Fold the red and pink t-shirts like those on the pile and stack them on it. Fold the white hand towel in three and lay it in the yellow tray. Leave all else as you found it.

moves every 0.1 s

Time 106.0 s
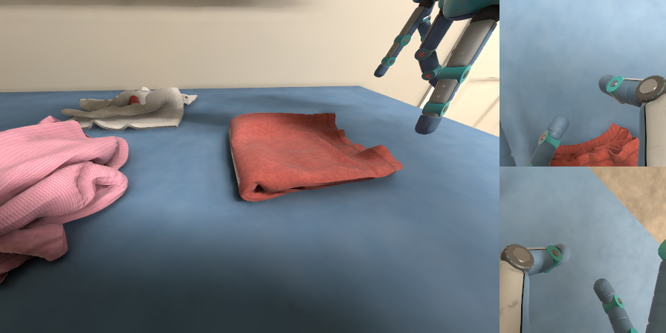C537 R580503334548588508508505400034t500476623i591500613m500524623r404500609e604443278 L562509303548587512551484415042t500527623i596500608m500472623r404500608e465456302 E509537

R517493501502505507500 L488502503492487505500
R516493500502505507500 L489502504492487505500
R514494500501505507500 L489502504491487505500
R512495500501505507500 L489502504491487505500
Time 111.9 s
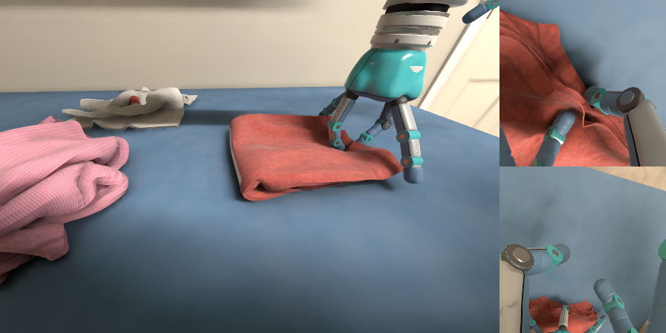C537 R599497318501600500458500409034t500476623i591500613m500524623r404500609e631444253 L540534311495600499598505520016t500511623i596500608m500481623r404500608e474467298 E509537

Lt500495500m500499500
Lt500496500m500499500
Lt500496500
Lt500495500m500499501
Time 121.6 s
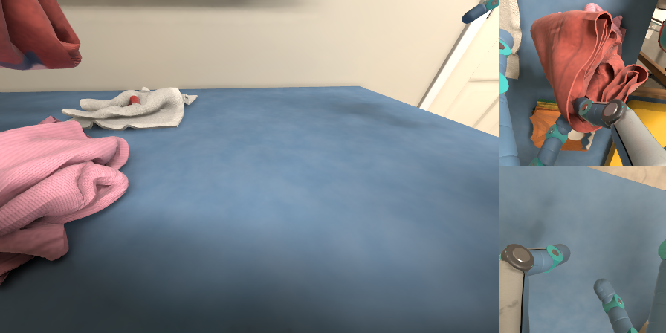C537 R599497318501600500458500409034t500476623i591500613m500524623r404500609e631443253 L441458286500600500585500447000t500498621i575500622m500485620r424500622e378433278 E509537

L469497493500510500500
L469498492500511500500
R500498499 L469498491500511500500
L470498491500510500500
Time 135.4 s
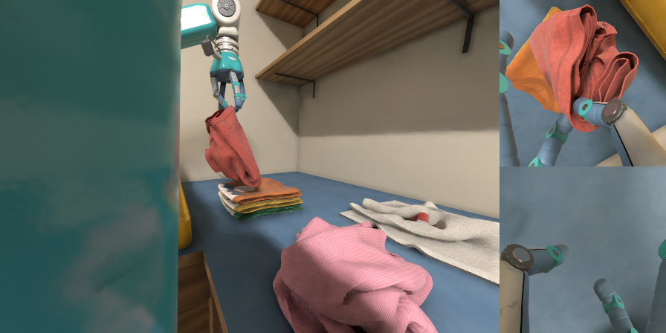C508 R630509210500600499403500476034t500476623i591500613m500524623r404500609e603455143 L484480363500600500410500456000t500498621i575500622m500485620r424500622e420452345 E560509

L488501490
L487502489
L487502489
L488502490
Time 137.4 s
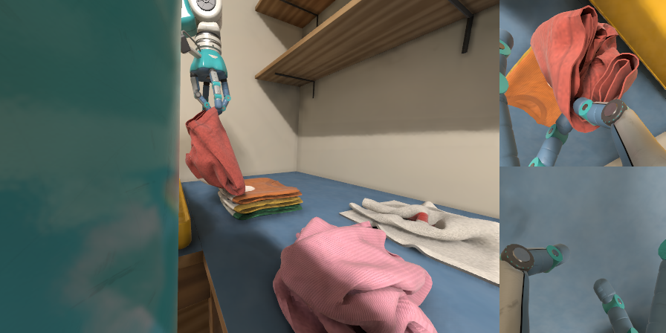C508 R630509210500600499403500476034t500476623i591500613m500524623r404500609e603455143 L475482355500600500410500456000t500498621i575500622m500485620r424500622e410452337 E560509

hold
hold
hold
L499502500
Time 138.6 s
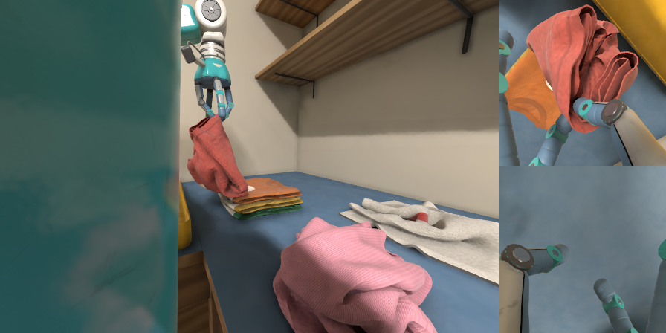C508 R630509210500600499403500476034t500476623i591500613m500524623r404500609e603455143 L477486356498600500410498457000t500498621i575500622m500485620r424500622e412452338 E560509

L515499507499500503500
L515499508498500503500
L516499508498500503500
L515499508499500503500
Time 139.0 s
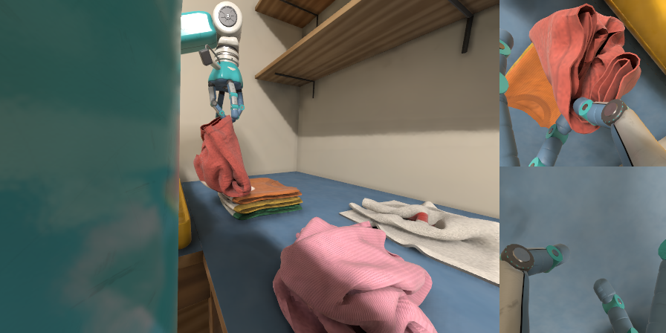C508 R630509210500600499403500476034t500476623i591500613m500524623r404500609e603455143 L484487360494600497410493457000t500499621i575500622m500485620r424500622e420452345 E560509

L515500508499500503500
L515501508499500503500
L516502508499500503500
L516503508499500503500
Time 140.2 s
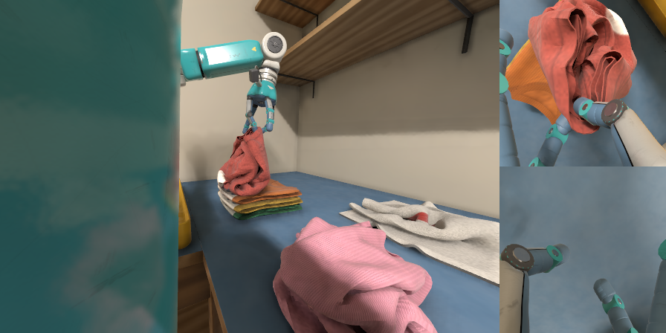C508 R630509210500600499403500476034t500476623i591500613m500524623r404500609e603455143 L503493371479597491412477458000t500499621i575500622m500485620r424500622e447457357 E560509

L514508507499500502500
L513510507498500502500
L513510507498500503500
L512511506499500503500
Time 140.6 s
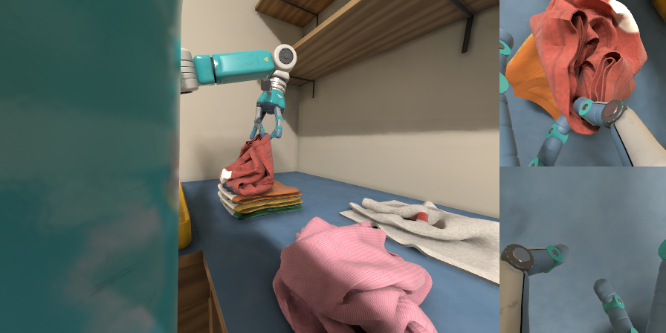C508 R630509210500600499403500476034t500476623i591500613m500524623r404500609e603455143 L509497374475596488413473459000t500499621i575500622m500485620r424500622e456459359 E560509

L512511506499500503500
L510512506499500503500
L509512505499500503500
L509512505
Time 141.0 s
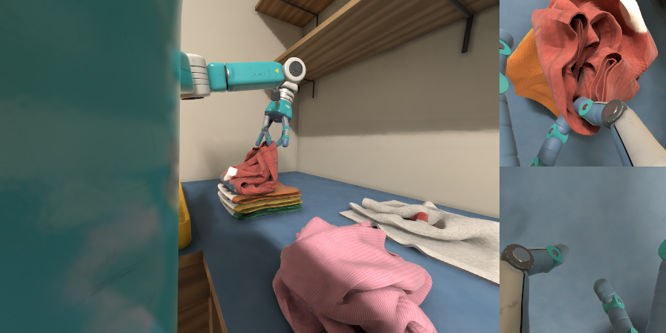C508 R630509210500600499403500476034t500476623i591500613m500524623r404500609e603455143 L514503377471595486415468459000t500499621i575500622m500485620r424500622e463462360 E560509

L508513505
L508514504500500500500
L507514504
L507515504
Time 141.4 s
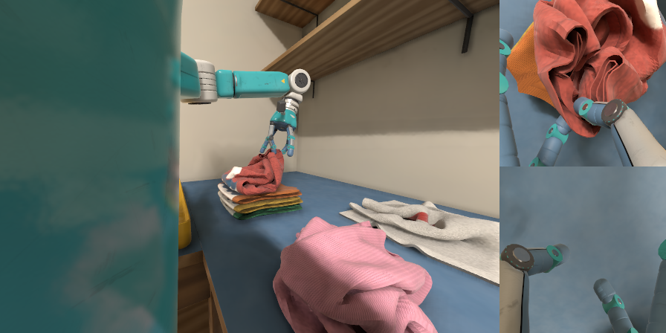C508 R630509210500600499403500476034t500476623i591500613m500524623r404500609e603455143 L518509379470594486415467459000t500499621i575500622m500485620r424500622e467465360 E560509

L506515504499500501500
L505515502
L503515502
L502515501
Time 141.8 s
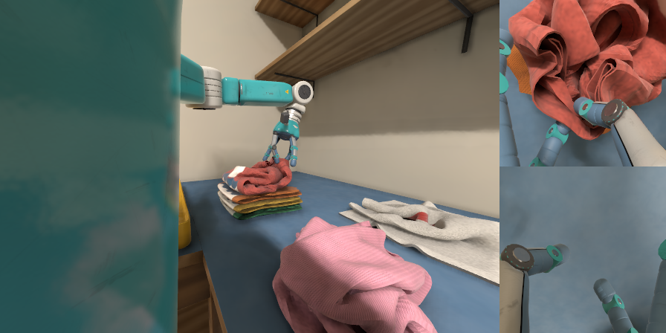C508 R630509210500600499403500476034t500476623i591500613m500524623r404500609e603455143 L520516380469594485415466459000t500499621i575500622m500485620r424500622e470468360 E560509

R499498500 L501514501501500499500
L501514500501500498500
L501514500501500498500
L500514500
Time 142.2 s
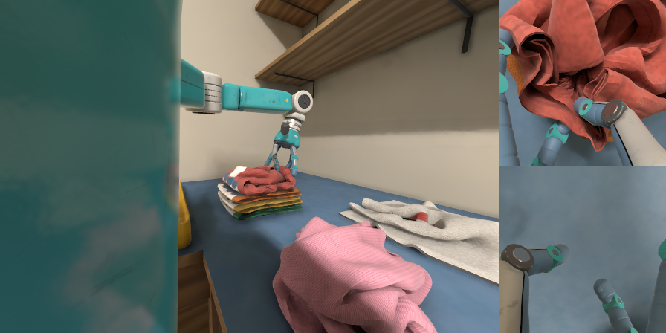C508 R630509210500600499403500476034t500476623i591500613m500524623r404500609e603455143 L521523381471595486415468459000t500499621i575500622m500485620r424500622e470471361 E560509

L500513500500500499500
L500507500500500499500
hold
L499499499
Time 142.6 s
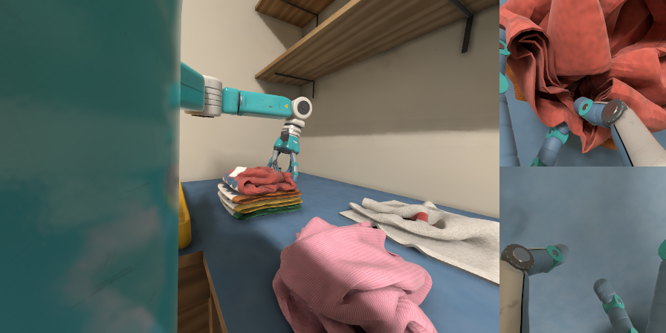C508 R630509210500600499403500476034t500476623i591500613m500524623r404500609e603455143 L521527381472595486414469459000t500499621i575500622m500485620r424500622e470472361 E560509

hold
hold
hold
hold
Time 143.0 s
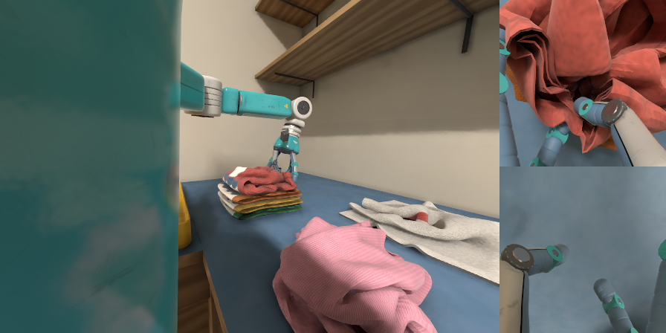C508 R630509210500600499403500476034t500476623i591500613m500524623r404500609e603455143 L521527381472595487414469459000t500499621i575500622m500485620r424500622e470472361 E560509

hold
hold
hold
hold
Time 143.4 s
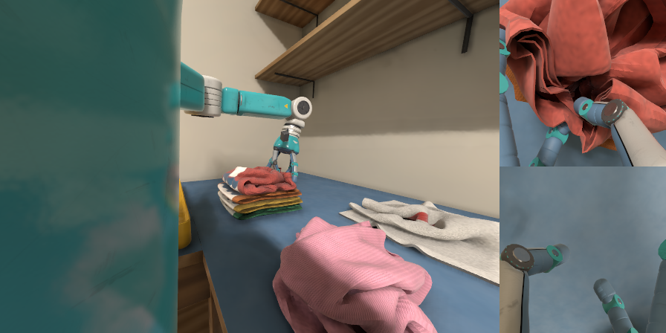C508 R630509210500600499403500476034t500476623i591500613m500524623r404500609e603455143 L521527381472595486414469459000t500499621i575500622m500485620r424500622e470472361 E560509

hold
hold
hold
hold
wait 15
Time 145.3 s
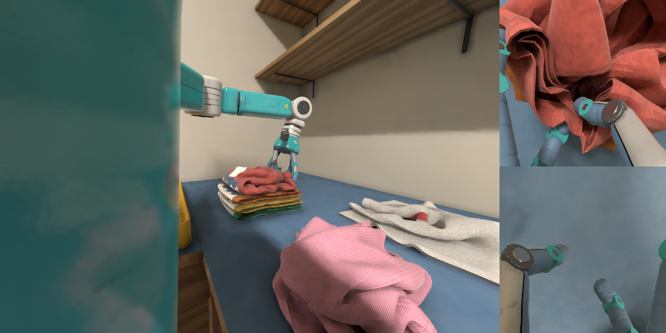C508 R630509210500600499403500476034t500476623i591500613m500524623r404500609e603455143 L521527381472595486414469459000t500499621i575500622m500485620r424500622e470472361 E560509

hold
hold
hold
hold
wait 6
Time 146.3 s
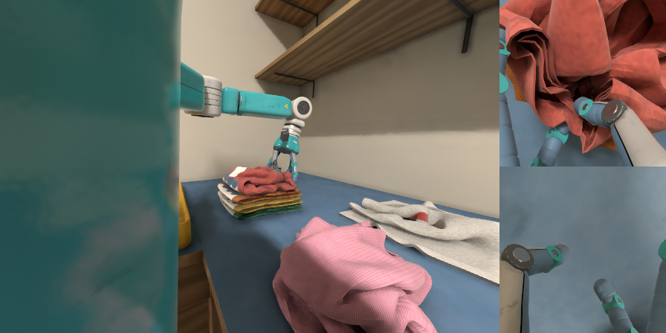C508 R630509210500600499403500476034t500476623i591500613m500524623r404500609e603455143 L521527381472595486414469459000t500499621i575500622m500485620r424500622e470472361 E560509

hold
hold
hold
hold
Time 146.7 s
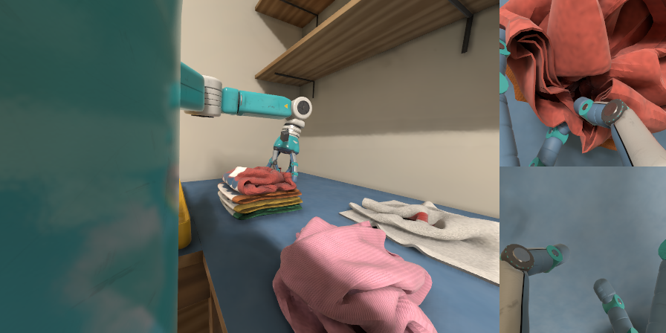C508 R630509210500600499403500476034t500476623i591500613m500524623r404500609e603455143 L521527381472595486414469459000t500499621i575500622m500485620r424500622e470472361 E560509

hold
hold
hold
hold
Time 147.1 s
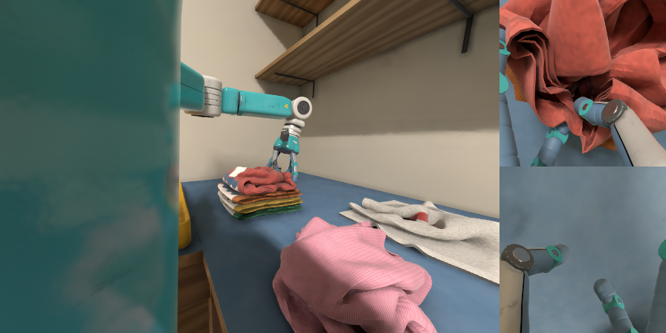C508 R630509210500600499403500476034t500476623i591500613m500524623r404500609e603455143 L521527381472595486414469459000t500499621i575500622m500485620r424500622e470472361 E560509

hold
hold
hold
hold
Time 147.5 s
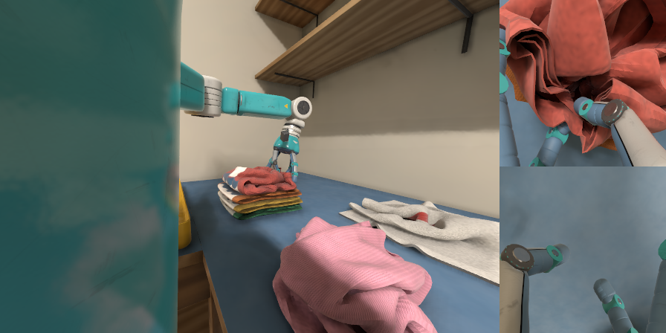C508 R630509210500600499403500476034t500476623i591500613m500524623r404500609e603455143 L521527381472595486414469459000t500499621i575500622m500485620r424500622e470472361 E560509

hold
hold
hold
hold
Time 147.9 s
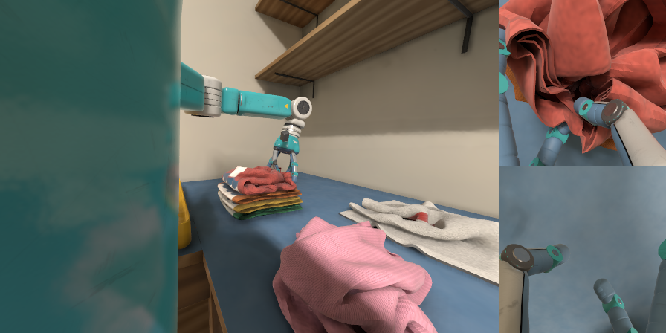C508 R630509210500600499403500476034t500476623i591500613m500524623r404500609e603455143 L521527381472595486414469459000t500499621i575500622m500485620r424500622e470472361 E560509

hold
hold
hold
L499500500501500499500t500482484i501500500m500527481r499500499
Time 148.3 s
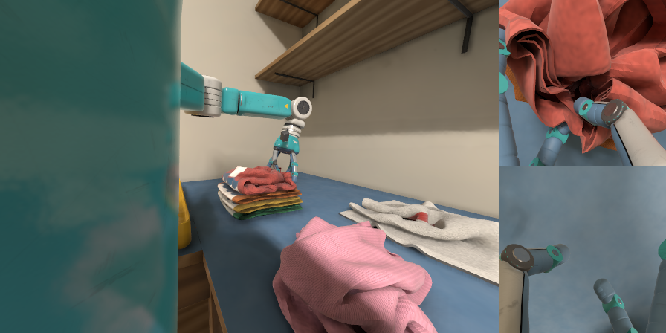C508 R630509210500600499403500476034t500476623i591500613m500524623r404500609e603455143 L521527381472595486414469459000t500499621i575500622m500485620r424500622e470472361 E560509

Lt500502496i509500496m500510494r491500495
L499500500501500499500t500527502i514500492m500485502r484500491
L500500500501500498500t500541502m500472503r487500492
Lt500538502i511500492m500468504r489500492
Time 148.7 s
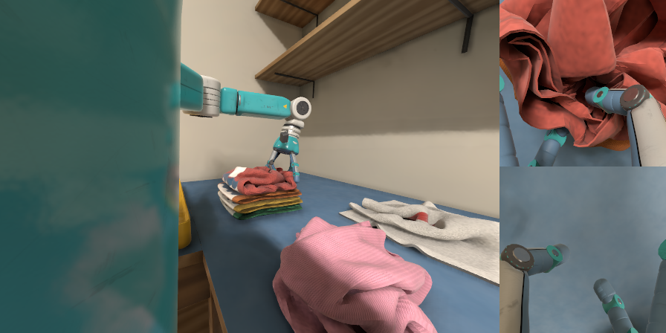C508 R630509210500600499403500476034t500476623i591500613m500524623r404500609e603455143 L521527381474596488414471459016t500512622i585500617m500483620r414500617e469472361 E560509

L500499500501500498500t500522500i510500492m500480502r492500493
L500498500501500498500m500492501
L501499500501500497500t500501500m500496500r496500497
L503499501501500497500
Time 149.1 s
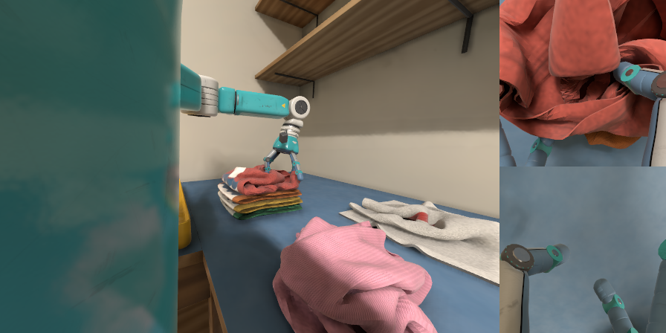C508 R630509210500600499403500476034t500476623i591500613m500524623r404500609e603455143 L522527381476597489413474458069t500542623i595500609m500459623r405500609e467472361 E560509

L503498502502500497500
L504497502502500497500
L504497501501500496500m500501500
L503497501501500496500
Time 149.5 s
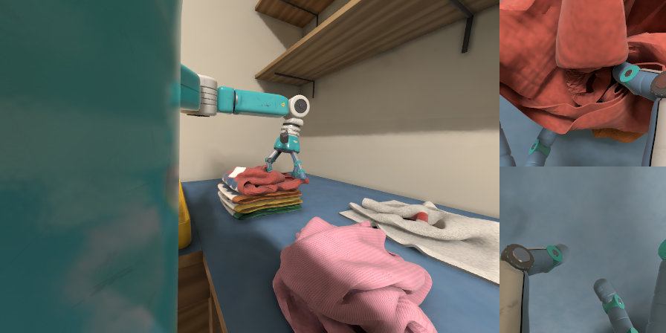C508 R630509210500600499403500476034t500476623i591500613m500524623r404500609e603455143 L524527382482598491412480458071t500542623i596500608m500457623r404500608e467472361 E560509

L501497500502500497500
L500494500502500497500
L499490500501499497500
L499485499501499498500
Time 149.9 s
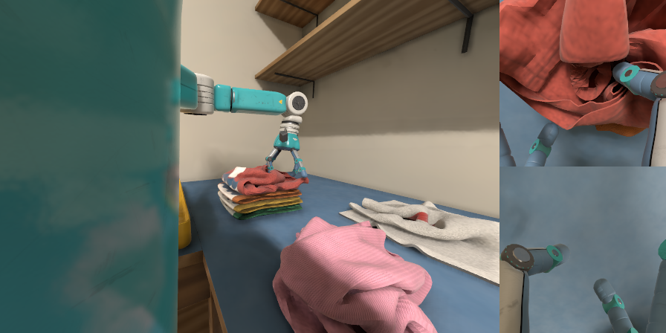C508 R630509210500600499403500476034t500476623i591500613m500524623r404500609e603455143 L525525382486599494411485457070t500542623i596500608m500458623r404500609e465471361 E560509

L499481499501499498500
L499478500502499497500
L499477500502499497500
L499477499501499497500
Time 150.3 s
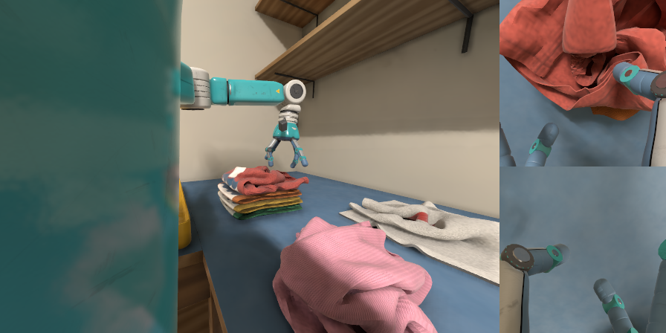C508 R630509210500600499403500476034t500476623i591500613m500524623r404500609e603455143 L525517382490599496411489455070t500542623i596500608m500458623r404500609e462468361 E560509

L499478499501498498500e496489498
L498480499501498498500
L497481498501499498500
L494482496
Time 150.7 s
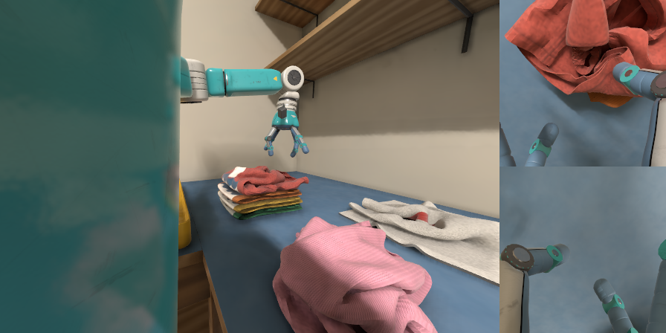C508 R630509210500600499403500476034t500476623i591500613m500524623r404500609e603455143 L524509382493600497412493453070t500542623i596500608m500458623r404500609e460464360 E560509

L492483495501499499500
L490483493501499498500
L488483492501499498500
L486483490
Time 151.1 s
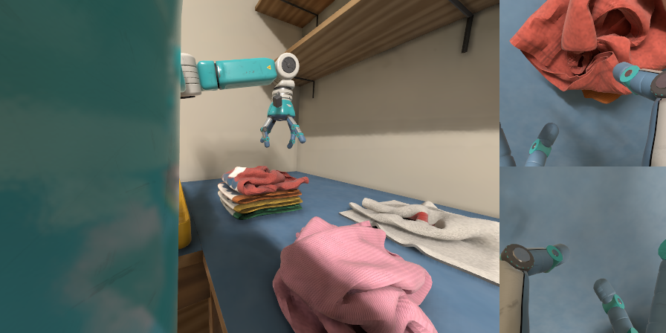C508 R630509210500600499403500476034t500476623i591500613m500524623r404500609e603455143 L521503380495600498412495452070t500542623i596500608m500458623r404500609e455461359 E560509

L485484489500499499500
L484484488501499498500
L482484487
L480484485500499499500
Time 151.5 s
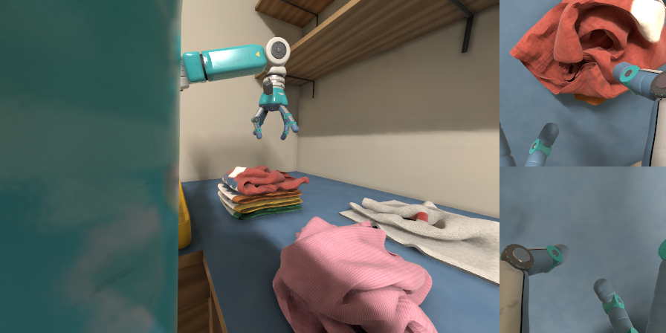C508 R630509210500600499403500476034t500476623i591500613m500524623r404500609e603455143 L515496375498600500413498451070t500542623i596500608m500458623r404500609e447458358 E560509

L479485485500498499500
L479485485501499498500
L480486485
L487490490
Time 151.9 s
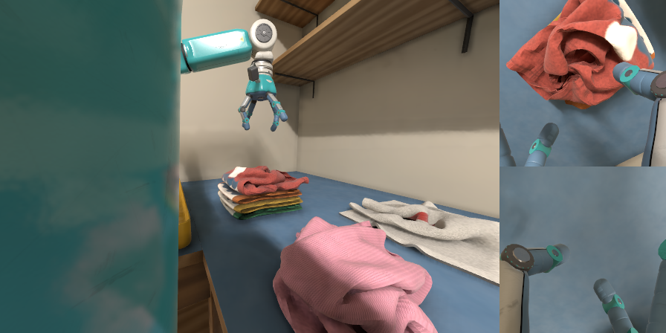C508 R630509210500600499403500476034t500476623i591500613m500524623r404500609e603455143 L505490368500600501414500450070t500542623i596500608m500458623r404500609e438455354 E560509

L495496496500499500500
hold
hold
L501505504500498500500t500496500m500504500
